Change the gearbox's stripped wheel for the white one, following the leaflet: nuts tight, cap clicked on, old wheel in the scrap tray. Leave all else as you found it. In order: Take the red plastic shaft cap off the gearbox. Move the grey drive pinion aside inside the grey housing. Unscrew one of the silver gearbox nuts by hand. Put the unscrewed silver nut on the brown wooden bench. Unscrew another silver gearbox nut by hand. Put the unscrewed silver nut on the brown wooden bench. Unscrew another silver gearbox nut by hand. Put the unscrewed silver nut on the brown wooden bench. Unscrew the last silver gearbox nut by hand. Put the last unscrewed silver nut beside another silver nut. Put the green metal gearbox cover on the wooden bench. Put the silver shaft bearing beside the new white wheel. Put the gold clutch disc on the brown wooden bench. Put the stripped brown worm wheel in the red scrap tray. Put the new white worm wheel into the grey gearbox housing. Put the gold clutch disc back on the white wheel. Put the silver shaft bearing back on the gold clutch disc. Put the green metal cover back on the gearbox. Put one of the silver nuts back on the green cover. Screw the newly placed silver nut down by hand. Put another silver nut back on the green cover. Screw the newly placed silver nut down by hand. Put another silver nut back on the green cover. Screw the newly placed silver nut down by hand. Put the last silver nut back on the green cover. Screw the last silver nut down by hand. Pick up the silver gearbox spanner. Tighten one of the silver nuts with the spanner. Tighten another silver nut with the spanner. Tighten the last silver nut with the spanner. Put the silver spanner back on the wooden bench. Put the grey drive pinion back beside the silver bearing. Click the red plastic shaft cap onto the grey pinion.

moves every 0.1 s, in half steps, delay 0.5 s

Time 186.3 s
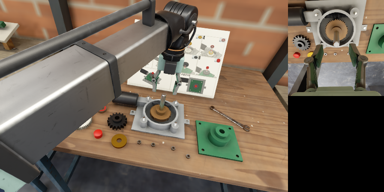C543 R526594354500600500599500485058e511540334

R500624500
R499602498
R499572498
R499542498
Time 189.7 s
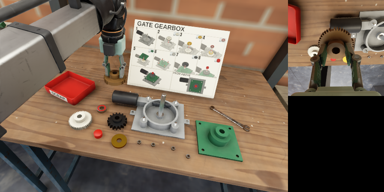C543 R471593373500600500599500485039e466539349

R350554551
R376558542
R410556531
R447540518
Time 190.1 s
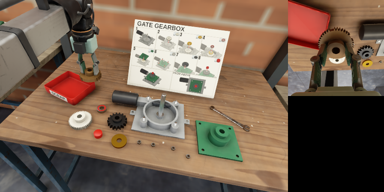C543 R445600382500600500599500485039e444544357

hold
hold
hold
hold
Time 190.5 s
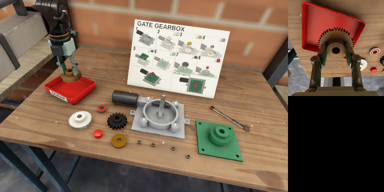C543 R426609389500600500599500485039e426551364

R500514500
R500530500
R501548502
R501556502
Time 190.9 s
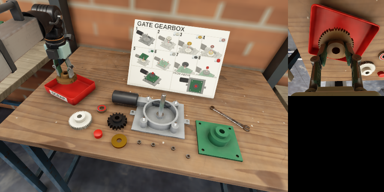C543 R424610390500600500599500485039e423554365

R502556499
R500548500
R500538500
R500524500
R500514500
